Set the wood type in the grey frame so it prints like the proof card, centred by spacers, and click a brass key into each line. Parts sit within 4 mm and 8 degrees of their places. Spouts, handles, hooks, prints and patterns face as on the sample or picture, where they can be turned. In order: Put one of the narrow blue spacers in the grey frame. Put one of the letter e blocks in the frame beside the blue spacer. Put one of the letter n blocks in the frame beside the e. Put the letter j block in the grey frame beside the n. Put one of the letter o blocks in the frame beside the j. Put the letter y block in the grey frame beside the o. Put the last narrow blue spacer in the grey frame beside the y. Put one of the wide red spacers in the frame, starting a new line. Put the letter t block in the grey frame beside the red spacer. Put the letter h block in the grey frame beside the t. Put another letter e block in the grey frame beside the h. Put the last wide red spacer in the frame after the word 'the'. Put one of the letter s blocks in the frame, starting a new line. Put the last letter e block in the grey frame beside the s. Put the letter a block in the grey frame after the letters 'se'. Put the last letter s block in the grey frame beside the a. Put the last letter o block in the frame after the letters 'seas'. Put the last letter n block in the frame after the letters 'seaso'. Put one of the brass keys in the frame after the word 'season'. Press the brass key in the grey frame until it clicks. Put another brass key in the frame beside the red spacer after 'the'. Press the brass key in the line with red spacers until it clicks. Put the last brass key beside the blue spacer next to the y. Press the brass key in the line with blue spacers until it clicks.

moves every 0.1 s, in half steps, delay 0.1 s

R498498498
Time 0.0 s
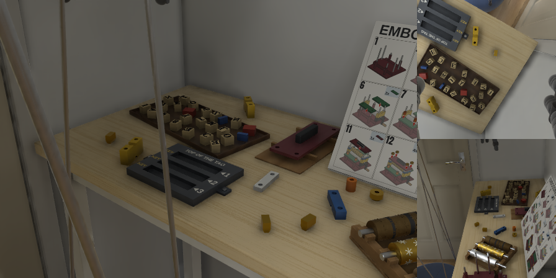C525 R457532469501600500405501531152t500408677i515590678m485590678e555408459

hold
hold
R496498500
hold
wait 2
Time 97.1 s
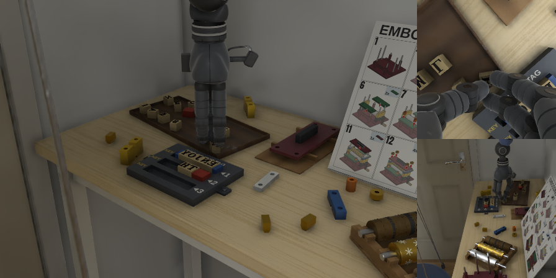C525 R499595453501600497499497400000t500492676i515514679m485505676e578457404

R496454496500504500500
R480452480500530500500
R460462460500558500500
R453480447500574498500
R453490449502580498500e499530488
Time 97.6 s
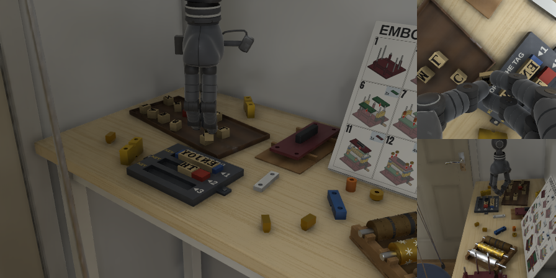C525 R494586447500600498472498404000t500492676i515514679m485505676e580457402

R453500451502578500500e497532490
R457504451500570500500
R464508460500552500500
R476510475500530500500
R489508489500514500500
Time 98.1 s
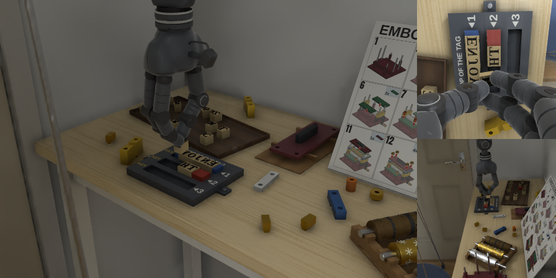C525 R484587436500600500423500436000t500492676i515514679m485505676e578465400

R494502495
hold
hold
hold
hold
R502506500500504504500
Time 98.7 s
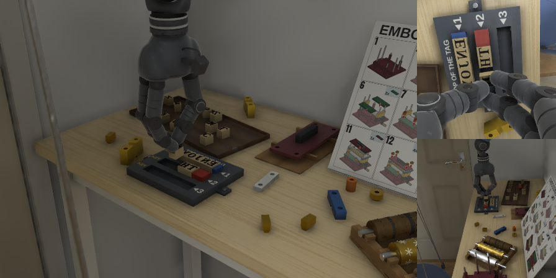C525 R483588435500600500421500439000t500492676i515514679m485505676e578466400

R504516500499508506500
R504518500
R502514498
R498510498
R496508498
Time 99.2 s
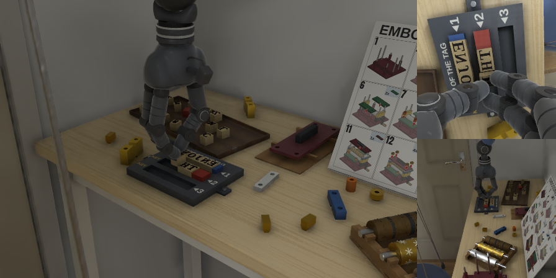C525 R484592435497600499419497442000t500492676i515514679m485505676e579468397

R494504497
R494502495
R498502496
R500502496
R500504496
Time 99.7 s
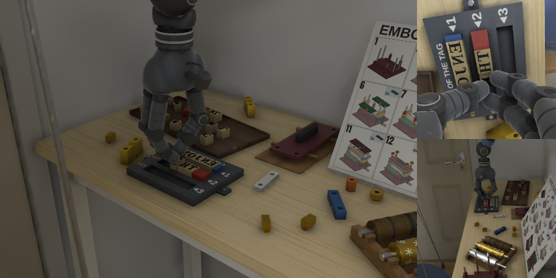C525 R484594435497600500419497442000t500492676i515514679m485505676e579469397

R500504498
hold
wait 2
Rt500507497i500489496m500499499
Rt500501498i500494497m500503500
Rt500494501i500499499m500507502
